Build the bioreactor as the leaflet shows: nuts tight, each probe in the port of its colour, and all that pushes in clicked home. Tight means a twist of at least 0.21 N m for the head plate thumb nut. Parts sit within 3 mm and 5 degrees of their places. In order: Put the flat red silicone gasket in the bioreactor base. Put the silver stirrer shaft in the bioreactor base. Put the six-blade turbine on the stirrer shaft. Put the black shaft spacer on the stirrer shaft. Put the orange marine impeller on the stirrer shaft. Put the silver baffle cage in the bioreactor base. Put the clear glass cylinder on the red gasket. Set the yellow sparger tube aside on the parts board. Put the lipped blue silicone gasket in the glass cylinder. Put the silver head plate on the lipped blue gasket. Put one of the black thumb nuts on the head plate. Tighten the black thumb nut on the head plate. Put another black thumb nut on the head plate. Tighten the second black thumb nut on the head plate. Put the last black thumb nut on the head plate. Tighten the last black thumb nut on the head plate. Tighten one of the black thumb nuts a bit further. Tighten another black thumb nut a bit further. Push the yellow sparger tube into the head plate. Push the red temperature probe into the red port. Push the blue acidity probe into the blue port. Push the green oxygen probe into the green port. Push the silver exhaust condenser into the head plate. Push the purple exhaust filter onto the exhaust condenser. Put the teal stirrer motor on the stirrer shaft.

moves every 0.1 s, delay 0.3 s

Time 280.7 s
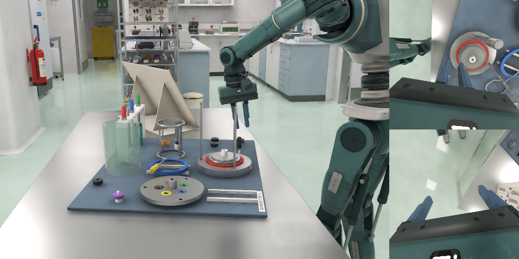C516 R606521694500600500427500431110e676470722 L540581551515599501401515495020e580491504

L496469502500502500500e505501498
L491474503499505500500
L478484507497513501500
L465494511495521502500
L456500514494526503500
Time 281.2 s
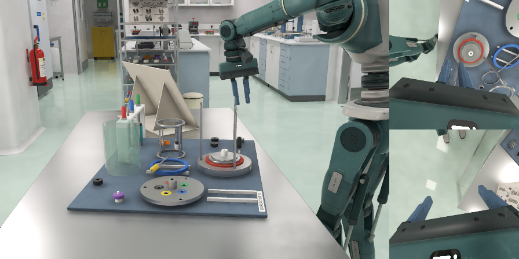C516 R606520694500600500427500431110e676469722 L539563551514599500401514498020e584490503

L452502515494529504500
L450502516494530506500
L450503516494530507500
L450503517495530507500
L449503517496530507500
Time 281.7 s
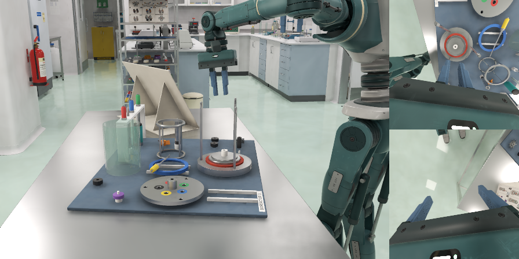C516 R606521694500600500427500431110e676470722 L519561557506599486408511538020e564495513

L449502517497530508500
L449502518498530508500
L449502519498531508500
L448502519499531509500
L448502520500531509500
